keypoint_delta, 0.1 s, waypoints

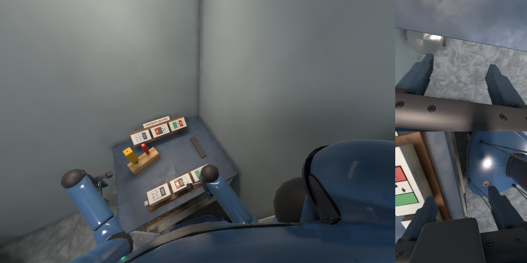R 48 756 207, -1 100 0, 44 0 -90, 82. L -495 754 185, 0 100 0, 44 0 -90, 82. Base. Camera 850, 0 78 63, 100 0 0

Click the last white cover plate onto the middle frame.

R550497484500500499501499499 L499500499501501502501500502 B500500500
